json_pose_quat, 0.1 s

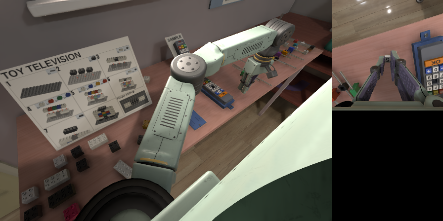R 406 -639 49, 0 0 -100, 30 95 0, 13. Base. Camera 218 -45 495, 51 -37 -78, -58 -81 0
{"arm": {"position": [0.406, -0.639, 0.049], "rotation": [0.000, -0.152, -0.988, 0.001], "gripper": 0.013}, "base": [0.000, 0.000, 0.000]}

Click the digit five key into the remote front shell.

{"arm": {"position": [0.425, -0.619, 0.076], "rotation": [0.000, -0.126, -0.992, 0.001], "gripper": 0.007}}
